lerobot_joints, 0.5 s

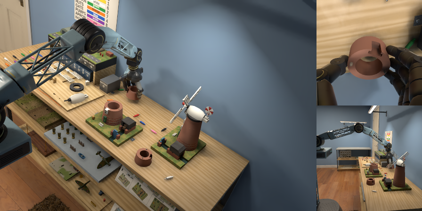R joints 1 66 11 59 -17 45 -61, 989 56 76, 20 -3 -98, 26 96 2, 86, tips 0 -57 176, 30 44 178, 0 53 178, -30 44 178. Torso joints 578. Base. Camera -250 -865 1106, 70 41 -58, 60 -78 18
{"j1.pos": 0.7, "j2.pos": 66.3, "j3.pos": 10.5, "j4.pos": 58.7, "j5.pos": -16.9, "j6.pos": 45.3, "j7.pos": -61.2, "grip.pos": 57, "thumb_x.pos": 0.0, "thumb_y.pos": -56.5, "thumb_z.pos": 175.9, "index_x.pos": 30.3, "index_y.pos": 44.2, "index_z.pos": 177.9, "middle_x.pos": 0.0, "middle_y.pos": 53.0, "middle_z.pos": 178.2, "ring_x.pos": -30.3, "ring_y.pos": 44.2, "ring_z.pos": 178.0, "t1.pos": 577.6, "forward.pos": 0.0, "left.pos": 0.0, "turn_left.pos": 0.0}

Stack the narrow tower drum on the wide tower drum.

{"j1.pos": 4.0, "j2.pos": 57.5, "j3.pos": 13.2, "j4.pos": 70.2, "j5.pos": -17.7, "j6.pos": 42.7, "j7.pos": -67.2, "grip.pos": 47, "thumb_x.pos": 0.0, "thumb_y.pos": -24.2, "thumb_z.pos": 171.1, "index_x.pos": 30.3, "index_y.pos": 27.1, "index_z.pos": 175.3, "middle_x.pos": 0.0, "middle_y.pos": 31.2, "middle_z.pos": 176.1, "ring_x.pos": -30.3, "ring_y.pos": 29.0, "ring_z.pos": 175.9, "t1.pos": 577.7, "forward.pos": 0.0, "left.pos": 0.0, "turn_left.pos": 0.0}
